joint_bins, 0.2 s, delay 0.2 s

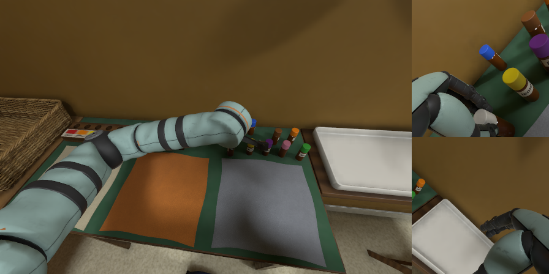R joints -5 96 53 125 -120 102 -172, 423 -369 257, 0 0 -100, 100 0 0, 81, tips 13 -10 103, 18 89 104, 3 90 105. L joints 78 33 -55 108 77 -122 118, 544 18 59, 0 0 -100, -100 0 0, 14, tips 12 -24 104, 19 -50 106, 4 -53 105. Torso joints 143. Base. Head 12 34. Camera 216 16 467, 63 17 -76, 19 -98 -5

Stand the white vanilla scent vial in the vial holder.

128 128 128 128 128 128 128 255 128 128 128 128 128 128 128 128 128 140 132 133 130 147 118 134 2 128 128 128 128 128 128 128 128 128 128 128 128 128 128 128
